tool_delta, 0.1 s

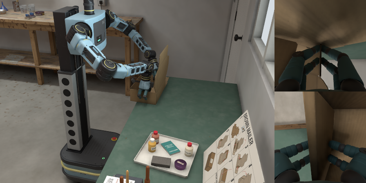R 50 833 1516, -6 100 -3, 30 4 95, 31, tips 19 -23 109, 19 24 109, -19 24 108, -19 -24 109. L 178 829 1784, 34 67 -65, 87 2 48, 0, tips 18 7 129, 19 -5 130, -19 -6 130, -19 6 131. Base. Camera 1619, 0 46 89, 100 -1 0

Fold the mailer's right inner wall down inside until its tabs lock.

R500499503501501500499t500500500i500504500m500504500r500500500 L506500504500501500501t500474482i500539467m500537469r500461466 B500500500
